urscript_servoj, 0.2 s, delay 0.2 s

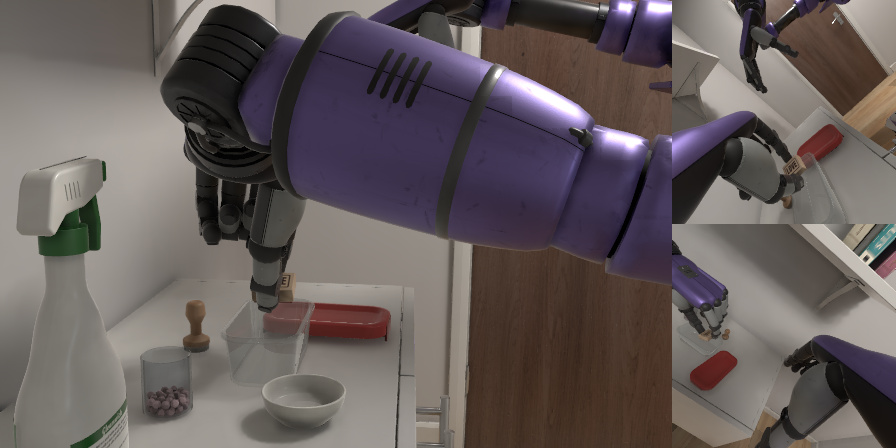R joints 107 12 -85 110 67 -98 95, 660 62 280, 0 0 -100, 100 0 0, 168, tips 26 -18 216, 37 182 218, 7 183 219, -22 184 213, -49 181 180. L joints 54 47 -34 80 111 -79 -75, 813 374 107, 18 -35 -92, 1 93 -36, 13, tips 39 -53 219, 37 -113 220, 9 -70 112, -16 -58 116, -31 -51 142. Torso joints 403. Camera 641 1179 312, 10 -98 -17, -99 -11 1
servoj([1.8639, 0.2121, -1.4801, 1.9113, 1.1622, -1.7042, 1.6524]) # right
rq_move(0) # right
set_thumb([0.026, -0.018, 0.216]) # right
set_index([0.037, 0.182, 0.218]) # right
set_middle([0.007, 0.183, 0.219]) # right
set_ring([-0.022, 0.184, 0.213]) # right
set_little([-0.049, 0.181, 0.180]) # right
servoj([0.9348, 0.8150, -0.5852, 1.3881, 1.9331, -1.3779, -1.3124]) # left
rq_move(236) # left
set_thumb([0.039, -0.053, 0.219]) # left
set_index([0.037, -0.113, 0.220]) # left
set_middle([0.009, -0.070, 0.112]) # left
set_ring([-0.016, -0.058, 0.116]) # left
set_little([-0.031, -0.051, 0.142]) # left
set_torso([0.403])

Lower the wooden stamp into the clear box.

servoj([0.8715, 0.7913, -0.5794, 1.3540, 1.9194, -1.3497, -1.3743]) # left
rq_move(255) # left
set_thumb([0.039, -0.058, 0.218]) # left
set_index([0.036, -0.107, 0.219]) # left
set_ring([-0.016, -0.057, 0.118]) # left
set_little([-0.028, -0.051, 0.142]) # left
